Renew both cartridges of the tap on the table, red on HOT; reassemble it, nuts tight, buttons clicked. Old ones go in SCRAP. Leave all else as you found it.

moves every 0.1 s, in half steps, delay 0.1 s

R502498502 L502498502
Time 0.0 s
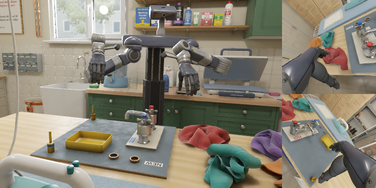C510 R449527496500600500518500402096t515488623i521606624m504606625r487607622l472604602e419528572 L552536484500600500481500598096t515512623i521394624m504394625r487393622l472396602e617506542

R502494502 L502494502
R502482502e500484498 L502482502e500484500
R502468504e500468500 L502468504e500468500
R502454504e500458498 L502456504e500460500
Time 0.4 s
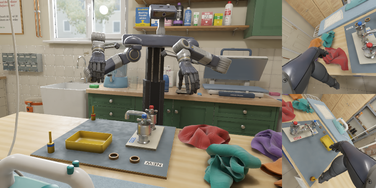C510 R449524496500600500518500402096t515488623i521606624m504606625r487607622l472604602e418526572 L552533484500600500481500598096t515512623i521394624m504394625r487393622l472396602e617504542

R502446504e499452494 L502446504e498456498
R502450502e499454494 L502450502e498456498
R502458502e500460498 L502460502e500460500
R502458502e500460498 L502460502e500460500
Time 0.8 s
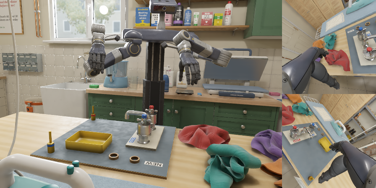C510 R449514496500600500518500402096t515488623i521606624m504606625r487607622l472604602e418516572 L552523484500600500481500598096t515512623i521394624m504394625r487393622l472396602e617495541

R502460502e500460498 L502460502e500462500
R502460502e500462498 L502460502e500462500
R502462504e502464500 L502462504e500464500
R502462504e502462500 L502462504e500462500
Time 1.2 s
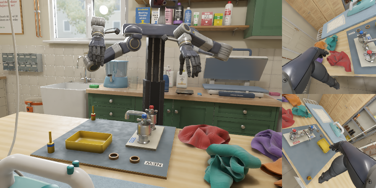C510 R449505496500600500518500402096t515488623i521606624m504606625r487607622l472604602e418507572 L552514484500600500481500598096t515512623i521394624m504394625r487393622l472396602e617486541

R502466502e502464502 L502468502e500464502
R502478502e504476502 L502480502e502474502
hold
hold
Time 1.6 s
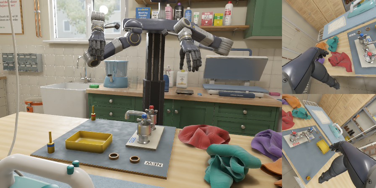C510 R449499496500600500518500402096t515488623i521606624m504606625r487607622l472604602e419500572 L552508484500600500481500598096t515512623i521394624m504394625r487393622l472396602e617479542

hold
L502496502
hold
B502499501
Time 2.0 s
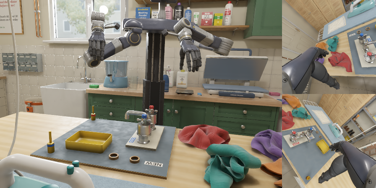C510 R449500496500600500518500402096t515488623i521606624m504606625r487607622l472604602e419501572 L552509484500600500481500598096t515512623i521394624m504394625r487393622l472396602e617479542

B510497504
B521495508
B532492512
B541490515
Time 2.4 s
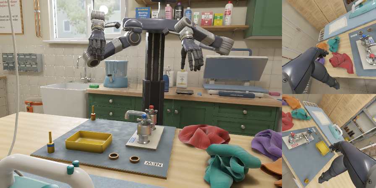C510 R450499490500600500520500402096t515488623i521606624m504606625r487607622l472604602e419500566 L554508480500600500480500598096t515512623i521394624m504394625r487393622l472396602e618479538

B546489517
B547489518
B545489518
B539490515
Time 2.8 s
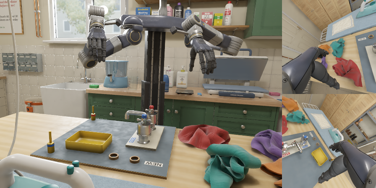C510 R457500462500600501525501403096t515488623i521606624m504606625r487607622l472604602e421500541 L561509458500600501475499597096t515512623i521394624m504394625r487393622l472396602e621479523

B531492512
B521495508
B510498504
hold
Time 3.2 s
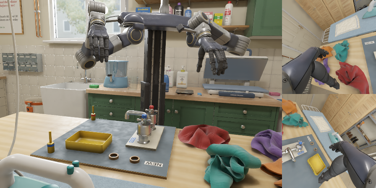C510 R461500448500600501528501404096t515488623i521606624m504606625r487607622l472604602e423500523 L565509447500600501471500596096t515512623i521394624m504394625r487393622l472396602e624478512

hold
hold
hold
hold
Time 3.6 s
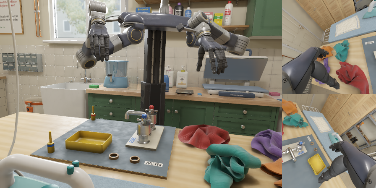C510 R461499450500600500528500404096t515488623i521606624m504606625r487607622l472604602e423501522 L565508449500600500471500596096t515512623i521394624m504394625r487393622l472396602e624478512

hold
hold
hold
R501496506 E499501
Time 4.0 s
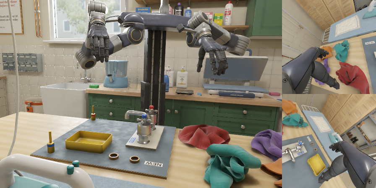C510 R461500448500600501528500404096t515488623i521606624m504606625r487607622l472604602e423500522 L565509447500600500471500596096t515512623i521394624m504394625r487393622l472396602e624479511

E486510
E459530
E428552
E407567
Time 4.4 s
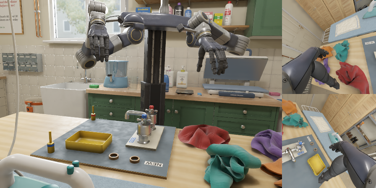C510 R461499448500600500528500404096t515488623i521606624m504606625r487607622l472604602e423500522 L565508448500600500471500596096t515512623i521394624m504394625r487393622l472396602e624478511

E406567
E427553
hold
hold
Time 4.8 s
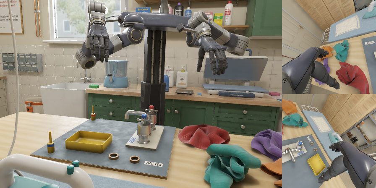C510 R461500448500600500528500404096t515488623i521606624m504606625r487607622l472604602e423500522 L565508448500600500471500596096t515512623i521394624m504394625r487393622l472396602e624478511

hold
hold
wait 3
Rm500499500
Ri498500500m500488501r500494501l500499500
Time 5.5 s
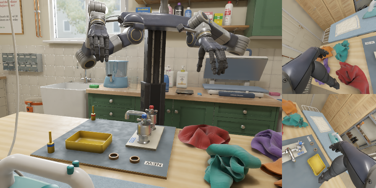C510 R461500448500600500528500404096t515488623i521606624m504606625r487607622l472604602e423500522 L565508448500600500471500596096t515512623i521394624m504394625r487393622l472396602e624478511

Ri496500500m500457488r500467498l502482507
Ri495500500m502443464r502439474l505451500
Rm502458455r502446453l507438474
Ri498500500m502482467r504472453l505458454
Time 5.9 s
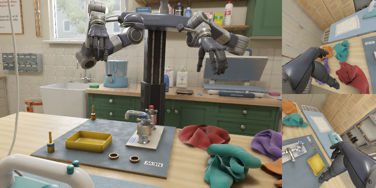C510 R461500448500600500528500404076t515488623i517605624m505553601r487554607l474566607e423500522 L565508448500600500471500596096t515512623i521394624m504394625r487393622l472396602e624478511

Rl503485462
Rm500498493r500499492l500501483
Rr500500498l500501494
R511506501t500507501i500493501m500500497r500500496l501501496
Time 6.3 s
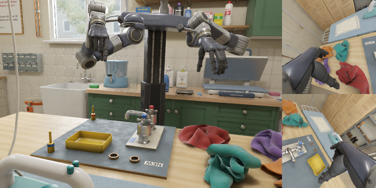C510 R461499448500600500528500404072t515488623i515605624m506544577r490540570l478538563e423500522 L565508448500600500471500596096t515512623i521394624m504394625r487393622l472396602e624478511

R524524497500496500500t500512501i500489501
R541542491500494500500t500513501i500487501
R556556486500494500500t500512500i500486500
R566566483498492501500t500513500i500487500
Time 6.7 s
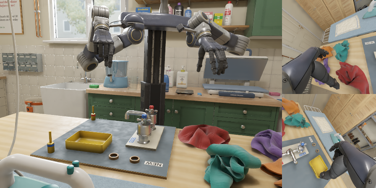C510 R467506446500600501531500405052t515501624i515592625m506544575r490540567l479539559e426504521 L565508448500600500471500596096t515512623i521394624m504394625r487393622l472396602e624478511

R567570481498490501500t500513500i500487500e529536493
R568570483500490500500t500512500i500488500e529530491
R566568483500492500500t500510500i500488500e532530488
R566568483498492501500t500509500i500495500e532532490
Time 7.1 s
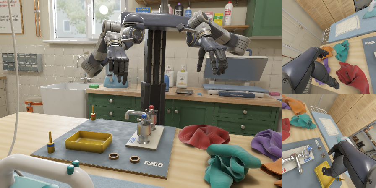C510 R482522442500600501538501407028t515516624i515575625m506544575r490540567l479539559e432511519 L565508448500600500471500596096t515512623i521394624m504394625r487393622l472396602e624478511

R566570483498492501500t500507500i500496500e532528490
R566568483497492499500t501510498i501487497m500500499r500501498l500500499
R564564484497492499500t500501500i499498500m501500500r500500499l500500501
R555556487500492500500t501514497i501488497m500500499r500500499l500500499
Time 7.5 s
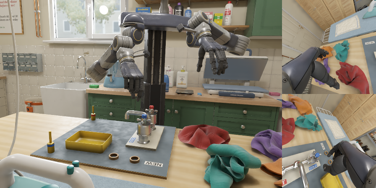C510 R496538437500600500543500410012t516527624i516564624m506543574r490540566l479539559e439518517 L565508448500600500471500596096t515512623i521394624m504394625r487393622l472396602e624478511

R539540492t499497501i499505501m500500501r500500501l500500501
R523522495498498501500
R510508499
hold
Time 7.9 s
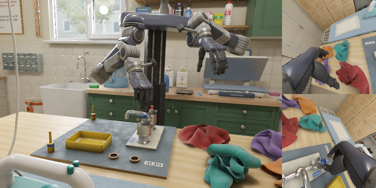C510 R504546435500600500546500411015t515526624i515568625m506543575r490540566l479539560e444521515 L566508448500600500471500596096t515512623i521394624m504394625r487393622l472396602e624478511

hold
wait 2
R501498504
R502496506
hold
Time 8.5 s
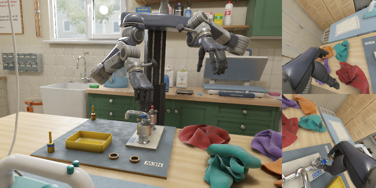C510 R504546435500600500546500411017t515524624i515569625m506544575r490540566l479539560e444521515 L565508448500600500471500596096t515512623i521394624m504394625r487393622l472396602e624478511

hold
hold
R500516500
R499534496t500506500i500497500
R499536498
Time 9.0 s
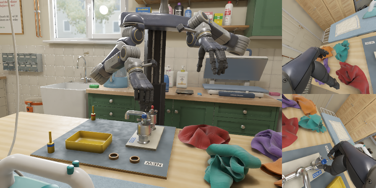C510 R504547435500600500546500411017t515524624i515569625m506544575r490540566l479539560e445521515 L565508448500600500471500596096t515512623i521394624m504394625r487393622l472396602e624478511

R501526502t500506500i500496500e501504508
R501514502499500498500t500505500i500496500
Rt500505500i500496500
R501500502t500500499i500496500
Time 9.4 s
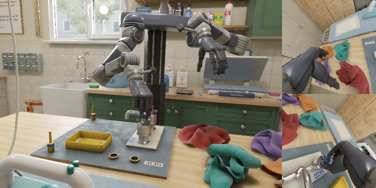C510 R503553435500600500546500411009t515530625i515565625m506543575r490540566l479539560e445523518 L565508448500600500471500596096t515512623i521394624m504394625r487393622l472396602e624478511

Rt500499499i500498500
Rt501512496i501491497m500500498r500500498l500500499
Rt502523493i503482493m500500497r500500497l501500497
Rt504531488i505475489m500500497r500500497
Rm500500497r500500497l501501497
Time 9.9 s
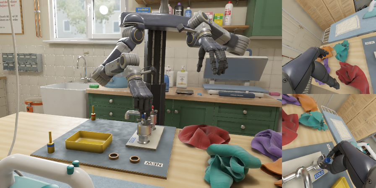C510 R503553434501600500546500411006t515532624i515561625m506544573r490540565l479539559e445523518 L565509448500600500471500596096t515512623i521394624m504394625r487393622l472396602e624478511

Rt503528489m500500497r500500497
R503498503t502528489m500500497r500500497l500500498
R503498503501498502500m500500497r500500497l500500498
R503498501508498506500
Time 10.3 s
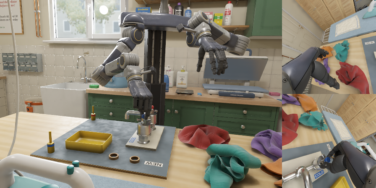C510 R503553435501600500546500411004t516533624i515561625m506544569r490540561l479540555e445523518 L565508448500600500471500596096t515512623i521394624m504394625r487393622l472396602e624478511

R504496499518500509500m500500497r500501497l500501498
R504496499520500510500
R504496499518500509500m500500497r500501498l500501498
R503496501503500503500
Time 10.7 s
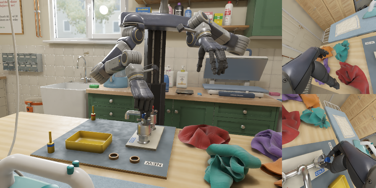C510 R503553434495599510546511412004t514533624i516561625m507544566r490541558l478541553e445519510 L565508448500600500471500596096t515512623i521394624m504394625r487393622l472396602e624478511

R499496504488500495500m500501498r500501499l500501498
R498498507480500490500
R498498507479500488500
R499498504487500494500m500500499r499501499
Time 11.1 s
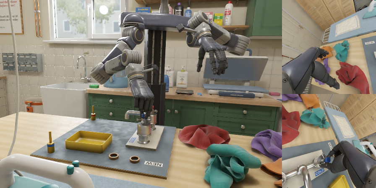C510 R503553434497600506547506412004t513534624i516561625m507545564r490542557l478542551e445521513 L565508448500600500471500596096t515512623i521394624m504394625r487393622l472396602e624478511

hold
hold
hold
L501500502
